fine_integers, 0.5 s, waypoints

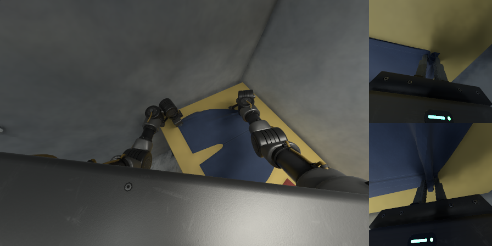R 674 -341 818, 24 -35 -91, 83 55 1, 20. L 530 86 817, 15 -22 -96, 83 55 0, 18. Base. Camera 115 8 1563, 49 5 -87, 11 -99 0
67426,-34105,81819,12976,24133,-2792,1994,52976,8615,81657,13665,25543,-1885,1761,0,0,0

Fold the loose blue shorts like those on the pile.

66499,-34811,81619,12900,24199,-2867,545,52026,8108,81457,13688,25599,-1881,691,-1,0,11
